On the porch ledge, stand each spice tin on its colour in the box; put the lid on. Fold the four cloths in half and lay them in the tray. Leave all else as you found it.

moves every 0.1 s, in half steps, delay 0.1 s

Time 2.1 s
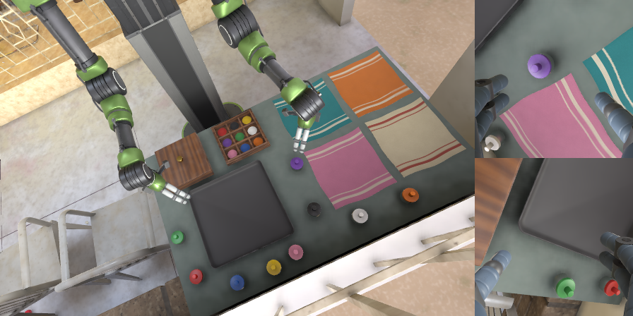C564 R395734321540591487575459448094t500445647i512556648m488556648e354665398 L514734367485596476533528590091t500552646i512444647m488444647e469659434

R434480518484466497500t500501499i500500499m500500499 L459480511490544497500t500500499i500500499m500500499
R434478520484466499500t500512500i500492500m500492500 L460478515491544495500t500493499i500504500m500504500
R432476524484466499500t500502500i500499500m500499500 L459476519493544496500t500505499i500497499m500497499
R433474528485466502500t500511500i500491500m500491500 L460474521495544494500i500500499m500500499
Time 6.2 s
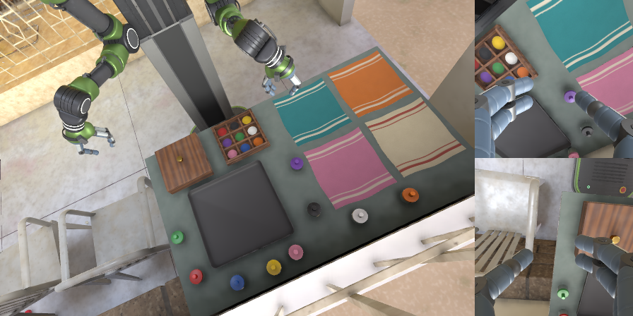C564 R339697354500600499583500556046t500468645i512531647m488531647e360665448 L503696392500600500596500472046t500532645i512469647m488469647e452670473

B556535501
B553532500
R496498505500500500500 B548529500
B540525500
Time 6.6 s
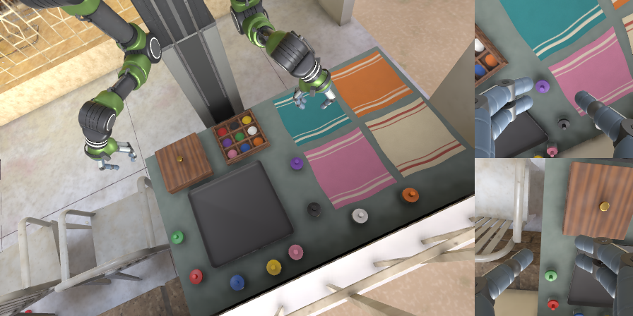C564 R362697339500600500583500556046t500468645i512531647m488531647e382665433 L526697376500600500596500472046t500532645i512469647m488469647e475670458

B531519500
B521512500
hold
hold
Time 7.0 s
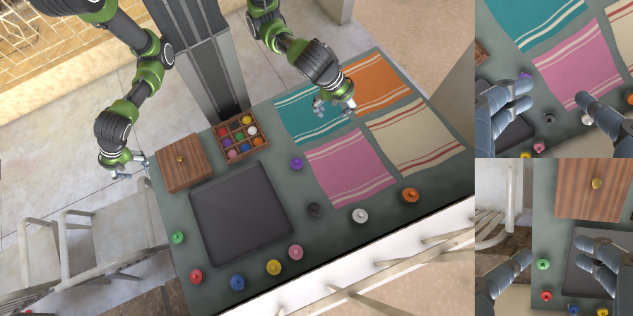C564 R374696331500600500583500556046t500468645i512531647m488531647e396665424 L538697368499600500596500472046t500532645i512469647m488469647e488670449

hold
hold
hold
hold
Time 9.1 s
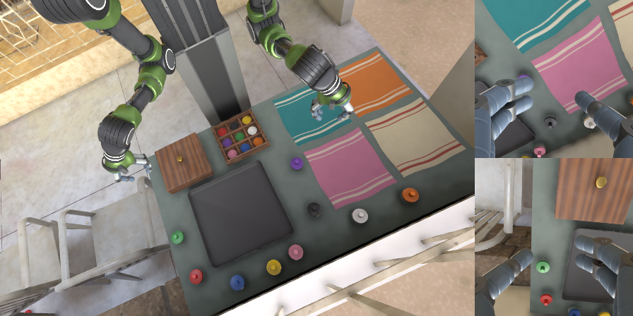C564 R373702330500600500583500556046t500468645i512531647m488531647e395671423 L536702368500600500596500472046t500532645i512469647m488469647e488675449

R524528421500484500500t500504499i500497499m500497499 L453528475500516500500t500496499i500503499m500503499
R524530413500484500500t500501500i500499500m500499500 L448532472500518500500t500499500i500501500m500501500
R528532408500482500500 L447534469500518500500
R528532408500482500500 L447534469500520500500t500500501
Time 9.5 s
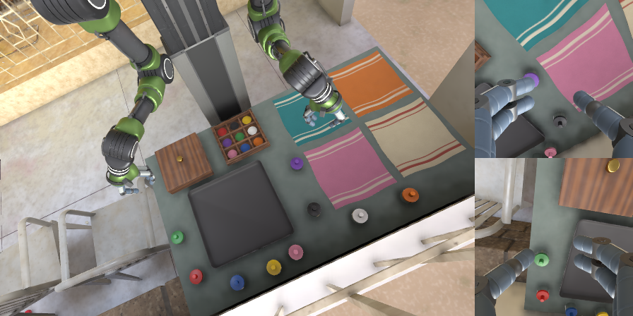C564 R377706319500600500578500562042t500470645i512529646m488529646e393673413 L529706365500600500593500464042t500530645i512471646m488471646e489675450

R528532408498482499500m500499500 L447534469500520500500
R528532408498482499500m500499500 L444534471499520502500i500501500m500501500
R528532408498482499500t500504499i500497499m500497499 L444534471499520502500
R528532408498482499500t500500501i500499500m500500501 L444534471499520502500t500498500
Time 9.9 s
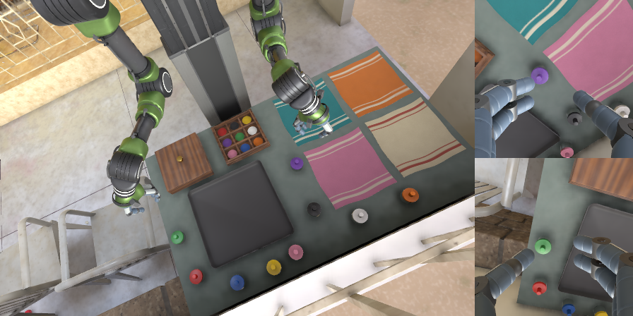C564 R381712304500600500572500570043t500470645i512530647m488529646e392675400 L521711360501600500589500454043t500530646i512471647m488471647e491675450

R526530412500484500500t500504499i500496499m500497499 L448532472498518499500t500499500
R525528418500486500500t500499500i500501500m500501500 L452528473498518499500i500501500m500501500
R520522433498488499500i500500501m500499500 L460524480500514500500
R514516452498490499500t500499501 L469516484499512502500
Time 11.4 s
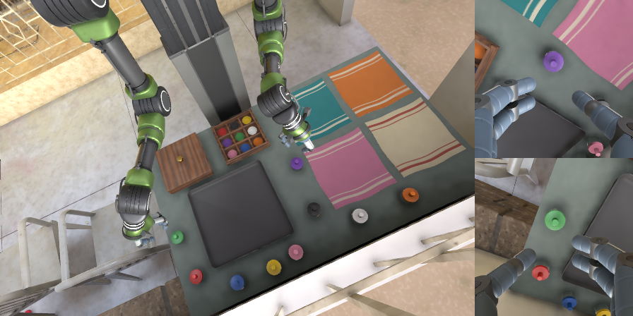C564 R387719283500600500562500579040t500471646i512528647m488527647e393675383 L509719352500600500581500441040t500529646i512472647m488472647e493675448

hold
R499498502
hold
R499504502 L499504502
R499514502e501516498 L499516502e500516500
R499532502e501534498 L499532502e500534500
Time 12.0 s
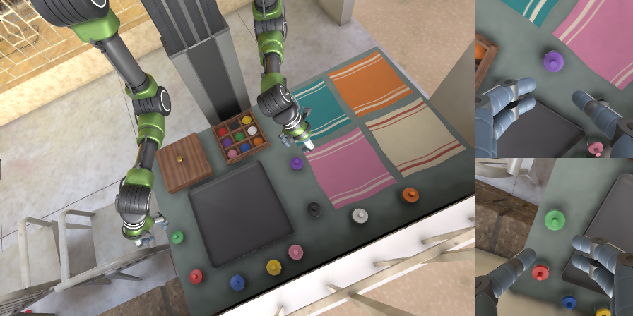C564 R387719283500600500562500579040t500471646i512528647m488527647e393675383 L509719352500600500581500441040t500529646i512472647m488472647e493675448

R499550502e501550498 L499552502e500550500
R499566502e500556500 L501566502e499556502
R499566502e500556500 L501568502e499556502
R501562502e500556500 L501562502e499556502
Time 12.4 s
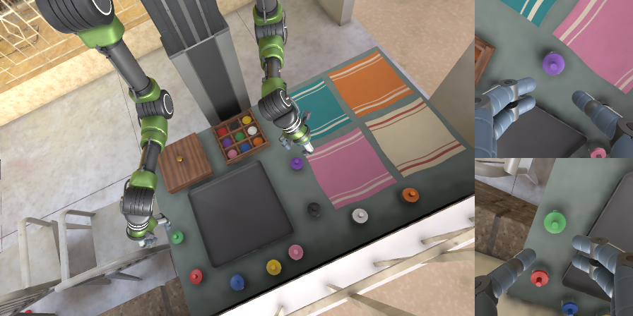C564 R387726283500600500562500579040t500471646i512528647m488527647e393681383 L509726352500600500581500441040t500529646i512472647m488472647e493681448

R501554502e501556498 L499554504e500556500
R501554502e501556498 L499554502e500556500
R499552502e501556498 L499552502e501556498
R499544502e501556498 L499544502e501556498
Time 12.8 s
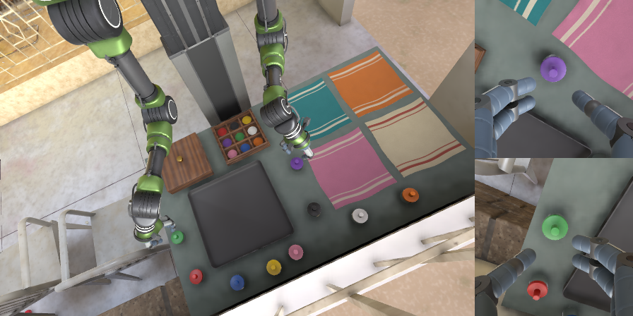C564 R387736283500600500562500579040t500471646i512528647m488527647e393690383 L509736353500600500581500441040t500529646i512472647m488472647e493690449

R499528502e501542496 L499528502e501544498
L499512502
hold
hold
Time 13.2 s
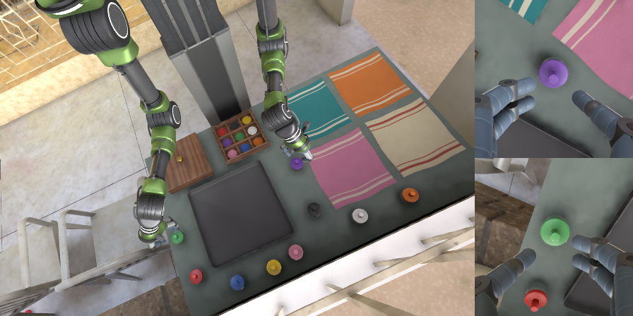C564 R387742283500600500562500579040t500471646i512528647m488527647e393698383 L509742353500600500581500441040t500529646i512472647m488472647e493697449

hold
R499510502 L499512502
R499524502 L499524502
R499540502 L499540502
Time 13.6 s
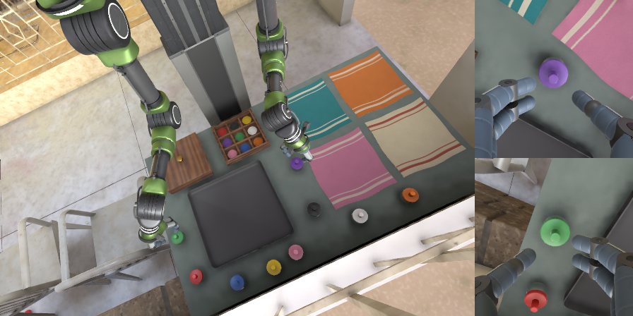C564 R387742283500600500562500579040t500471646i512528647m488527647e393698383 L509742353500600500581500441040t500529646i512472647m488472647e493698448

R501550502 L501550502
R502556501 L501558502
R502558501 L499560502
R500552500 L499554502498500499500
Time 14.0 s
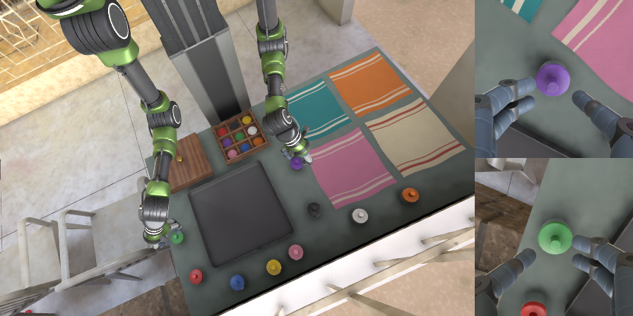C564 R387750283500600500562500579040t500471646i512528647m488527647e393698383 L509750353500600500581500441040t500529646i512472647m488472647e493698449

R500542500 L499544502
R499528502 L499528502
hold
hold
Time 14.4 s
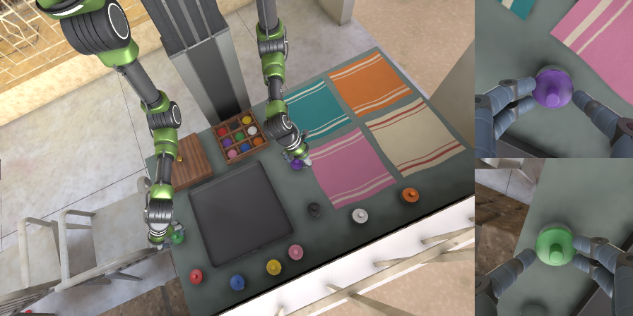C564 R387757283500600500562500579040t500471646i512528647m488527647e393698383 L509757353500600500581500441040t500529646i512472647m488472647e493697449

hold
hold
Rt500506500i500494500m500495500 Lt500494500i500505500m500505500
R499498502501500498500
Rt500506500i500494500m500499500 Lt500494500i500505500m500505500
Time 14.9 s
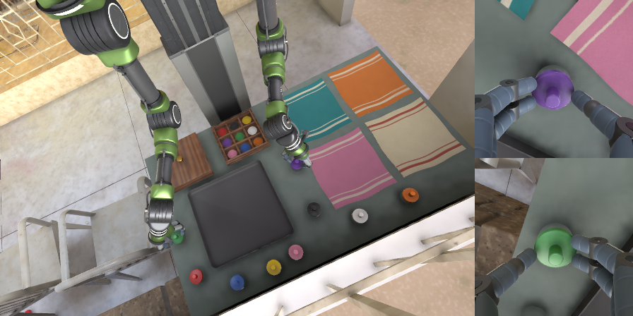C564 R387757283500600500562500579035t500474646i512526647m488526647e393698383 L509757353500600500581500441035t500526646i512474647m488474647e493697449

Rt500506500i500499500m500502500 Lt500494500i500505500m500499500
Rt500504499i500496499m500498500 Lt500497499i500502500m500502500
Rt500508497i500492497m500493498 Lt500492497i500506498m500506498
Rt500512495i500488496m500489497 Lt500487495i500510497m500510497
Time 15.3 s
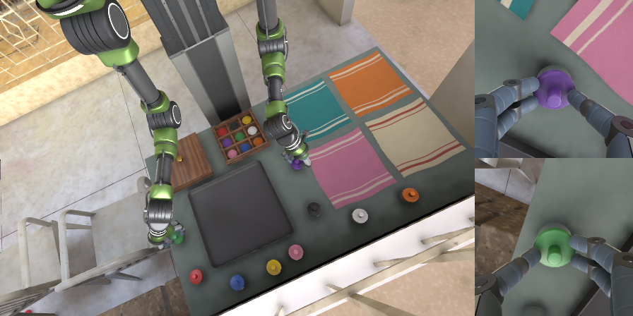C564 R387757283501600500562500579031t500477646i512526648m488526647e393698383 L509757352500600500581500441032t500524646i512476647m488475647e493697449

Rt500514495i500487496m500488497 Lt500486495i500511497m500511497
hold
hold
hold
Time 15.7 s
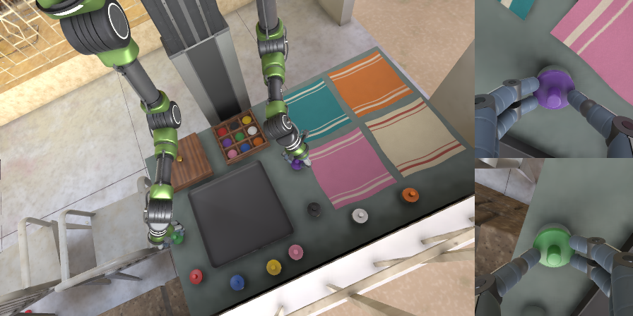C564 R387757283501600500562499579031t500477646i512525647m488525647e393698383 L509757353500600500581500441031t500524646i512475647m488475647e493697449

Li500511496
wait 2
Rt500512495i500488496m500490497 Lt500487496i500510497m500510497
Rt500506498i500493498m500494499 Lt500494497i500506498m500506498
Rt500499499i500499499m500499499 Lt500501499i500501499m500501499
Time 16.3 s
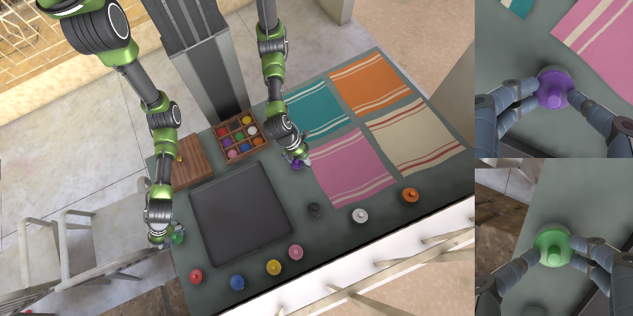C564 R387757283501600500562499579031t500477646i512525647m488525647e393698383 L509757352500600500581500441032t500524646i512475647m488475647e493697449

Rt500497500i500501499m500501500 Lt500503500i500499500m500499500
Rt500496500 Lt500503500i500498500
hold
R499496502t500499500 L499498502i500499500
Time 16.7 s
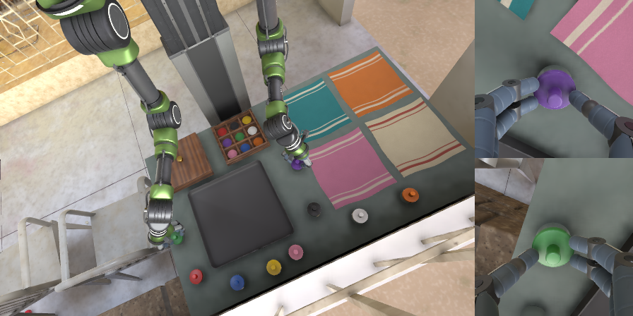C564 R387757283501600500562499579034t500474645i512525646m488525647e393698383 L509757352500600500581500441034t500526645i512475647m488475647e493697449

R499494502 L499494502
R499492502
L499494502
hold
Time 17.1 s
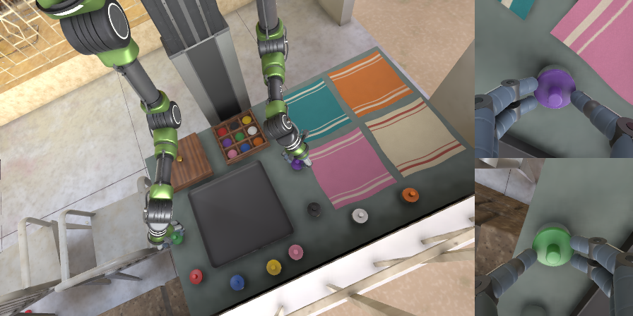C564 R387757283501600500562499579036t500473645i512526646m488525647e393698383 L509757352500600500581500441036t500527645i512474647m488474647e493697449

hold
Rt500504500i500496500m500496500 Lt500497500i500504500m500505500
Rm500495500 Lt500496500i500505500
Rt500504500i500496500m500495500 Lt500496500i500505500m500505500
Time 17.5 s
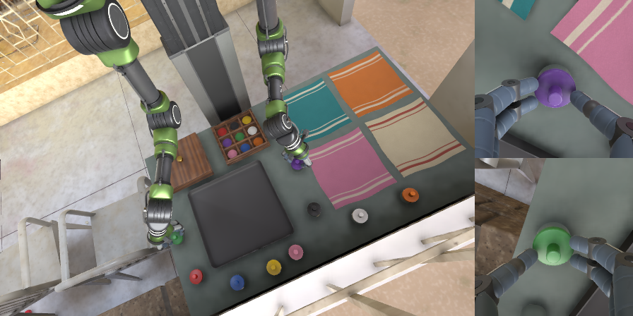C564 R387756283501600500562499579032t500475645i512524646m488524647e393698383 L509756353500600500581500441033t500526645i512476647m488476647e493697449

Rt500504500i500496500m500495500 Lt500496500i500505500m500505500
Rt500504500i500496500m500495500 Lt500496500i500505500m500505500
Rt500504500i500496500m500495500 Lt500496500i500505500m500505500
Rt500504500i500496500m500495500 Lt500496500i500505500m500505500
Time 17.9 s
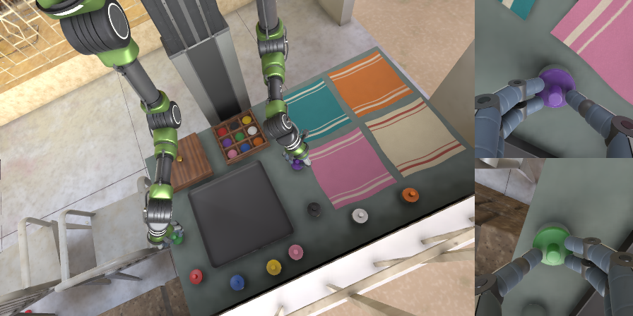C564 R387756283501600500562499579022t500479645i512520646m488518647e393698383 L509756353500600500581500441022t500521645i512482647m488482647e493697449

Rt500504500i500496500m500495500 Lt500496500i500505500m500505500
Rt500504500i500496500m500495500 Lt500496500i500505500m500505500
Rt500504500i500496500m500495500 Lt500496500i500505500m500506500
Rt500504500i500496500m500495500 Lt500496500i500505500m500506500
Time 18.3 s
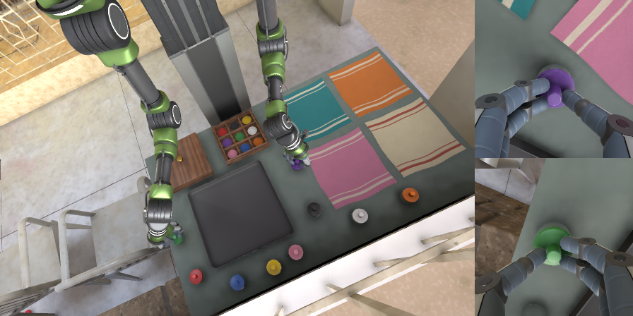C564 R387756283501600500562499579013t500484645i512515646m488512647e393698383 L509756352500600500581500441012t500517645i512487647m488488647e493697449

Rt500499500i500496500m500495500 Lt500501500i500505500m500506500
Ri500496500m500499499 Li500503500m500501500
Ri500496500m500500499 Lt500495498i500503498m500503498
Ri500496500 Lt500488496i500505497m500506497
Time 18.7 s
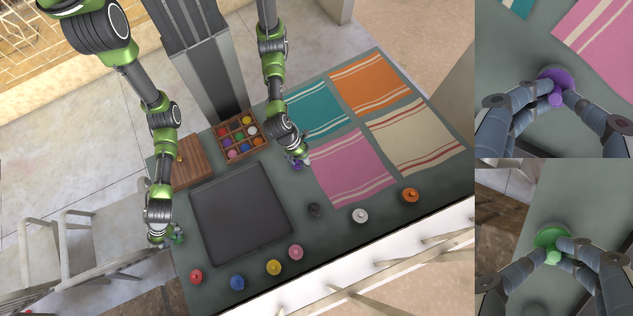C564 R387756283501600500562499579010t500483645i512511646m488509647e393698383 L509756352500600500581500441009t500517646i512491647m488492647e493697449

Ri500495500 Lt500485494i500508496m500509496
Rt500503499i500499499m500498499 Lt500487495i500509496
Rt500507498i500497498m500496499 Lm500509496
Lt500489496i500510496
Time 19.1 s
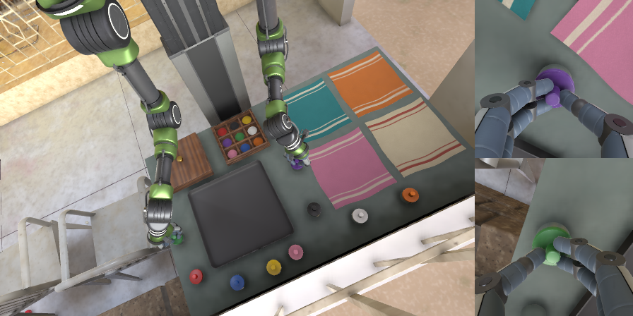C564 R387756283501600500562499579008t500483645i512509647m488509646e393698383 L509756353500600500581500441005t500513644i512491646m488492647e493697449

Ri500496498m500496499
Rt500506498i500495498m500495498
Rt500507497i500494497m500494497
hold
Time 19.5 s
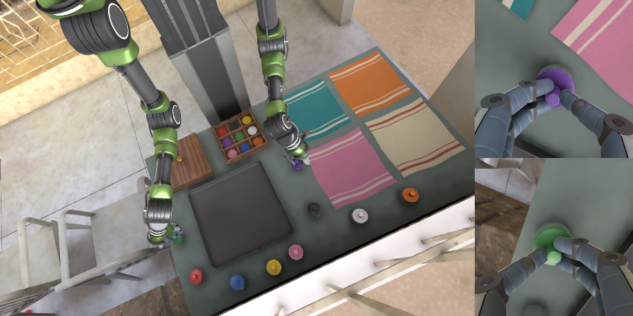C564 R387756283501600500562499579006t500485645i512509646m488508646e393698383 L509756352500600500581500441004t500513645i512491646m488492646e493697449

Ri500494498m500494498
hold
hold
R501490502 L501490502
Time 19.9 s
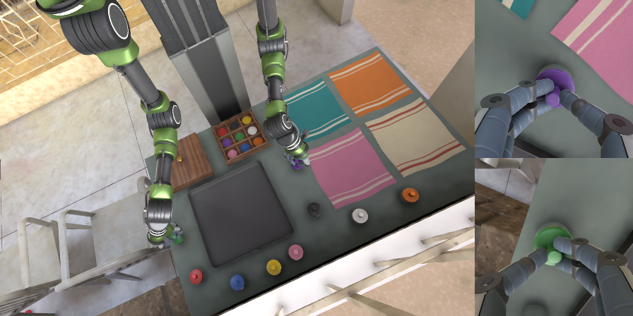C564 R387756283501600500562499579006t500486645i512509646m488508646e393698383 L509756352500600500581500441004t500513645i512491646m488492646e493697449

R501482502 L501480502
R501468502 L501464502
R499456502 L499450502
R501444502499500502500 L499442502
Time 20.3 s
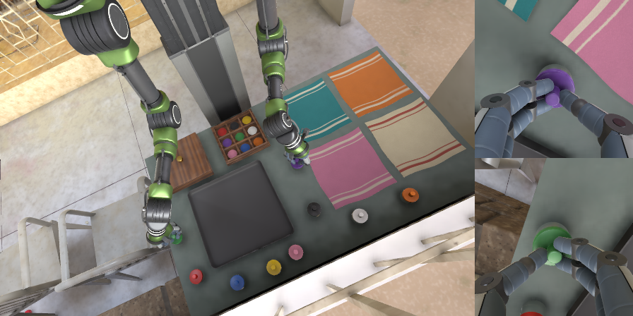C564 R387754283501600500562499579006t500486645i512509646m488508646e393698383 L509753353500600500581500441004t500513645i512491646m488492647e493697450

R501436504t500508497i500492497m500493497 L499438502
R507434512499498502500t500509496m500492496 L499438504
R513436525500496500500t500511496i500491496m500491496 L498442508
R524446545500488500500 L493452517
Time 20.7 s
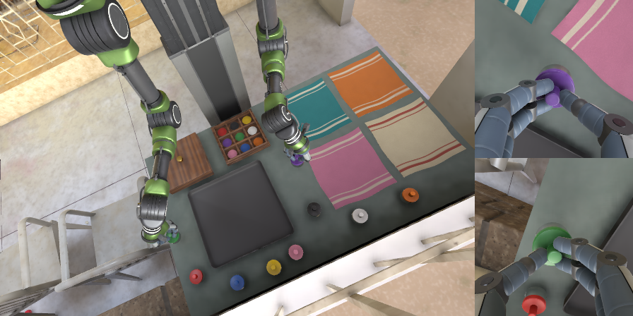C564 R387744284500600500561500579005t500486644i512508646m488507646e393698383 L509744353500600500581500441004t500513645i512491646m488492647e493697449

R535460563500480500500t500510496 L491464524
R544476582500472500500 L489476528
R551488595500470500500 L489486528
R557494603500470500500 L492494521
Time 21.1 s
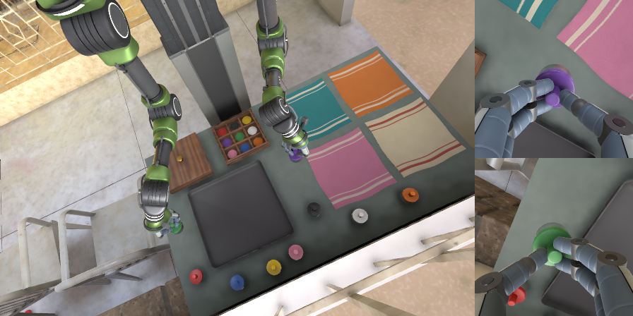C564 R393738293500600499553501585004t500486644i512508646m488507645e393698391 L507738356500600500581500441004t500513645i512491646m488492647e493697451

R558498605500470500500
R558498605502468501500
R557500603502468499500
R556500605502468499500
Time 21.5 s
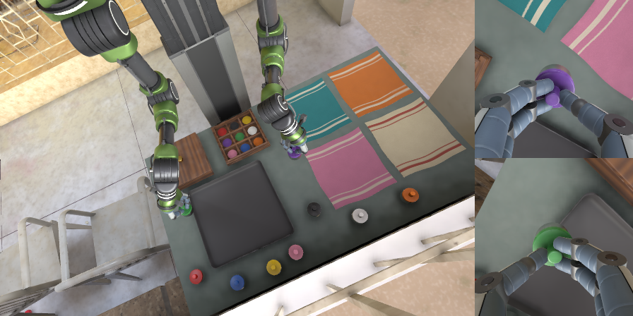C564 R402738309499600499538501593004t500486644i512508646m488507645e389697407 L507738358500600500581500441004t500513645i512491646m488492647e494697453

R556500605501470498500
R558498605501470498500
R558498605501468498500
R558498605501468498500
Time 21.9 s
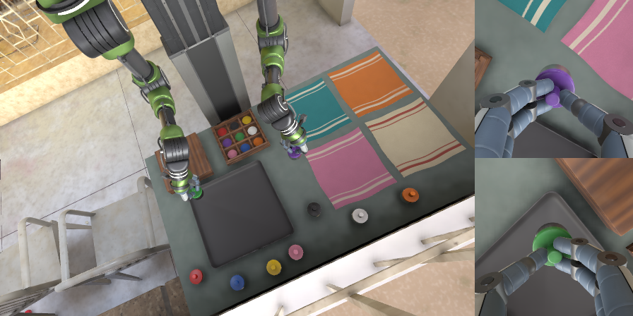C564 R412738326499600500521500598004t500486644i512508646m488507645e380693419 L507738358500600500581500441004t500513645i512491646m488492647e494697453

R558500605500468500500
R556500605500470500500
R556500605501470498500
R556500605502470499500
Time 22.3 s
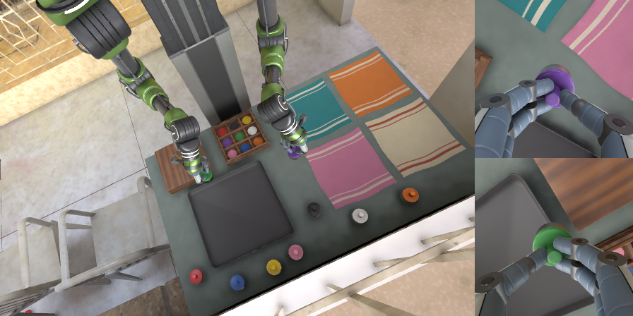C564 R421738342499600499504501600004t500486644i512508646m488507645e365689423 L507738358500600500581500441004t500513645i512491646m488492647e494697453

R556500605502468499500
R559500603502468501500
R559500603502468501500
R559500603501468498500
